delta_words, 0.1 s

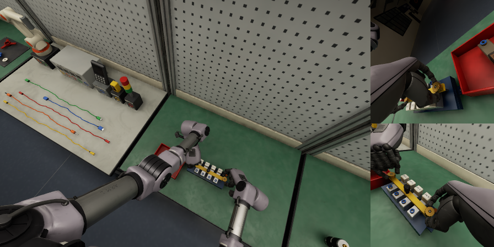R 212 900 119, -35 94 -3, 11 7 99, 15, tips 13 25 124, 22 66 125, 5 44 65, -12 41 57, -27 39 53. L 46 898 206, 27 96 -10, 15 6 99, 15, tips 15 -26 124, 22 -67 125, 5 -44 66, -12 -41 58, -27 -38 53. Base. Camera 1806, 0 90 44, 100 0 0

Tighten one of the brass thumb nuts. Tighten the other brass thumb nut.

R up 3 away 1 tipaway 1 ccw 20 tipright 5 open 1t500500500i500502501m500500506r500499506l500499504 L down 1 near 1 tipaway 1 ccw 20 tipleft 6 open 1t500500500i500499500m500501505r500501505l500501504 B500500500
